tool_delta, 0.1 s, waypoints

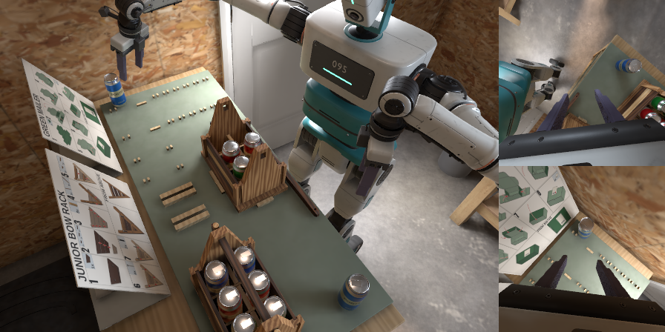R -408 745 1022, -26 96 14, 47 0 88, 72. L 280 690 512, 0 100 0, -28 0 -96, 64. Base. Camera 967, 0 78 62, 100 0 0

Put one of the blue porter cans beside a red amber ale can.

R570503533501504498500 L499500500500500500499 B500500500
